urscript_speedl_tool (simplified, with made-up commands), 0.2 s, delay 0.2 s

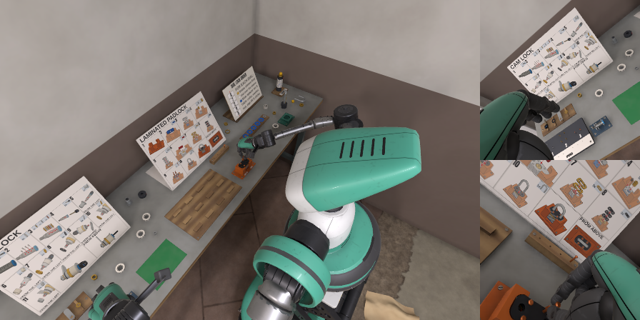R 15 1046 889, -5 100 6, -82 -8 57, 0, tips 16 39 124, 16 54 125, 6 44 69, -10 41 62, -21 40 56. L -275 746 157, 0 100 0, 82 0 -57, 96, tips 15 12 123, 21 -106 124, 4 -106 125, -13 -107 122, -28 -104 102. Base. Camera 1127, 0 77 64, 100 0 0

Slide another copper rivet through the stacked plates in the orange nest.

right: speedl(in_tool([0.003, -0.004, 0.031, 0.00, 0.00, 0.00]), a=5)
right: rq_move(255)
right: set_thumb([0.003, -0.017, 0.006])
right: set_index([0.000, 0.022, 0.004])
right: set_middle([0.003, 0.003, -0.006])
right: set_ring([0.001, 0.004, -0.005])
right: set_little([-0.001, 0.005, -0.005])
left: speedl(in_tool([0.000, 0.000, 0.000, 0.00, 0.00, 0.00]), a=5)
left: rq_move(0)
left: set_thumb([0.000, 0.000, 0.000])
left: set_index([0.000, 0.000, 0.000])
left: set_middle([0.000, 0.000, 0.000])
left: set_ring([0.000, 0.000, 0.000])
left: set_little([0.000, 0.000, 0.000])
set_base([0.000, 0.000, 0.00])
